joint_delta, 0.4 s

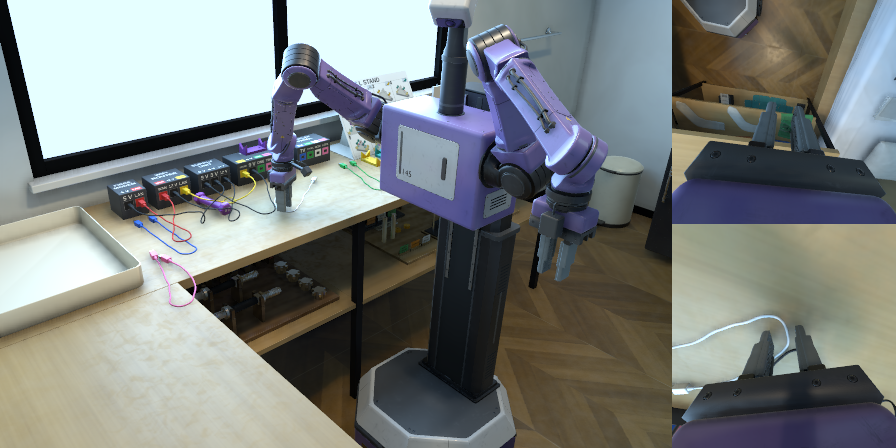R joints 131 3 -54 134 88 -43 -46, 232 -483 22, 0 0 -100, 86 51 0, 32. L joints 160 -14 -57 114 49 -81 -41, 330 486 276, 0 0 -100, 0 100 0, 24. Torso joints 682. Base. Camera 1181 923 801, -57 -69 -45, -77 64 0

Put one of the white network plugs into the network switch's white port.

R521471473511464472539500 L500501500500500501499500 B500500500
